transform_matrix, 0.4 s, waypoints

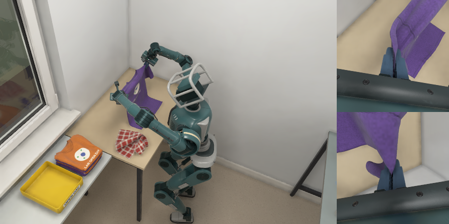R 389 -449 296, 34 -17 -93, 88 -29 38, 3. L 500 -107 271, 14 -68 -72, -99 -15 -6, 3. Base. Camera 118 1357 1649, 3 -71 -70, -99 -11 7
right matrix: 0.330 0.882 0.338 0.389 0.943 -0.286 -0.172 -0.449 -0.055 0.375 -0.925 0.296; gripper: 0.003
left matrix: 0.070 -0.987 0.144 0.500 -0.716 -0.150 -0.681 -0.107 0.694 -0.055 -0.718 0.271; gripper: 0.003
base: 0.000 0.000 0.000

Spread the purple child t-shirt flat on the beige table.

right matrix: 0.330 0.881 0.338 0.389 0.943 -0.287 -0.172 -0.449 -0.055 0.375 -0.925 0.340; gripper: 0.006
left matrix: 0.070 -0.987 0.144 0.500 -0.717 -0.150 -0.681 -0.107 0.694 -0.055 -0.718 0.315; gripper: 0.005
